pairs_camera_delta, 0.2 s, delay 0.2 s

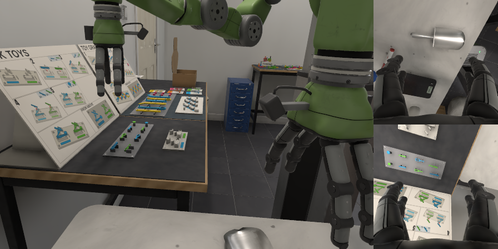R -186 -100 614, -3 94 34, 19 34 -92, 126, tips 18 -74 147, 18 74 147, -18 74 147, -18 -74 147. L 167 92 332, -4 94 34, -19 -34 92, 126, tips 18 74 147, 18 -74 147, -18 -74 147, -18 74 147. Base. Camera 1108, 4 -94 -34

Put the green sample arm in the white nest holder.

R: position x=+5 y=+6 z=+9 rotation rx=+1.6 ry=-12.0 rz=-5.3 grip=-21 thumb thumb_x=+0 thumb_y=+14 thumb_z=+0 index index_x=+0 index_y=-15 index_z=+0 middle middle_x=+0 middle_y=-15 middle_z=+0 ring ring_x=+0 ring_y=+15 ring_z=+0 | L: position x=+0 y=+0 z=+0 rotation rx=-0.1 ry=+0.0 rz=+0.0 | base forward=+0 left=+0 turn_left=+0.0
